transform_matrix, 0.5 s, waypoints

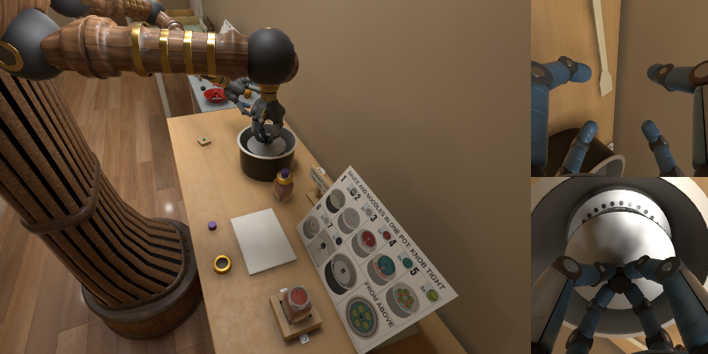R 660 -26 147, 0 0 -100, -20 98 0, 23, tips 0 -21 178, 21 0 178, 0 22 178, -22 0 178. L 701 239 169, 76 0 -65, 43 76 50, 100, tips 0 60 179, 60 0 179, 0 -60 179, -59 0 179. Base. Camera 309 -892 804, 27 67 -69, 94 -35 3
right matrix: -0.981 -0.196 0.004 0.660 -0.195 0.981 0.004 -0.026 -0.004 0.003 -1.000 0.147; gripper: 0.023; thumb: 0.000 -0.021 0.178; index: 0.021 0.000 0.178; middle: 0.000 0.022 0.178; ring: -0.022 0.000 0.178
left matrix: -0.486 0.426 0.763 0.701 0.655 0.756 -0.005 0.239 -0.579 0.498 -0.646 0.169; gripper: 0.100; thumb: 0.000 0.060 0.179; index: 0.060 0.000 0.179; middle: 0.000 -0.060 0.179; ring: -0.059 0.000 0.179
base: 0.000 0.000 0.000

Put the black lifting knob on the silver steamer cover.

right matrix: -0.728 0.686 -0.005 0.660 0.686 0.728 0.006 -0.025 0.008 0.001 -1.000 0.145; gripper: 0.008; thumb: -0.001 0.001 0.164; index: -0.007 0.003 0.161; middle: 0.001 -0.009 0.158; ring: 0.007 -0.003 0.160
left matrix: -0.486 0.426 0.763 0.702 0.656 0.755 -0.004 0.239 -0.578 0.499 -0.646 0.170; thumb: 0.000 0.059 0.179; index: 0.059 0.000 0.179; middle: 0.000 -0.059 0.179
